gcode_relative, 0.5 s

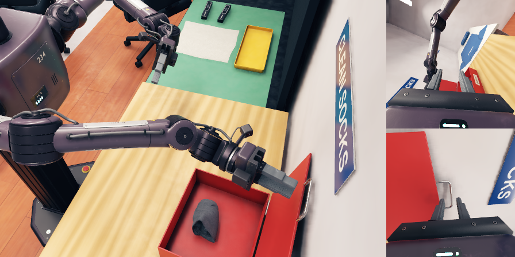R 862 -166 373, 96 -28 0, 0 1 100, 28. L 440 151 318, 14 -99 0, -31 -5 -95, 40. Base. Camera 755 -529 961, -18 61 -77, 96 28 0

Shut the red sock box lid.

T1 G91 G1 X39.4 Y-11.6 Z1.0
T2 G91 G1 X-0.5 Y0.0 Z0.2
